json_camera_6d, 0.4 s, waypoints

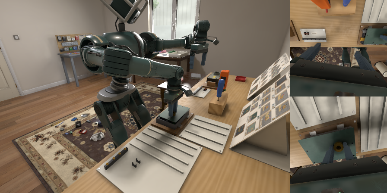R 141 80 753, 3 91 42, -61 35 -71, 30. L 314 -189 885, 3 91 42, -77 29 -57, 110. Base. Camera 454, -3 -91 -42
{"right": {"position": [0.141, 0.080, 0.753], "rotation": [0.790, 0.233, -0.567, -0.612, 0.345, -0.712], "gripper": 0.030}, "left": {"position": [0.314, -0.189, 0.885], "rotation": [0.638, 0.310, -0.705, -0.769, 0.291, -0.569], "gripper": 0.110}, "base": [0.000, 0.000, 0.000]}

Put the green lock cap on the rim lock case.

{"right": {"position": [0.137, 0.079, 0.757], "rotation": [0.791, 0.235, -0.565, -0.611, 0.348, -0.711], "gripper": 0.000}, "left": {"position": [0.314, -0.188, 0.886], "rotation": [0.638, 0.310, -0.705, -0.769, 0.291, -0.568], "gripper": 0.110}, "base": [0.000, 0.000, 0.000]}
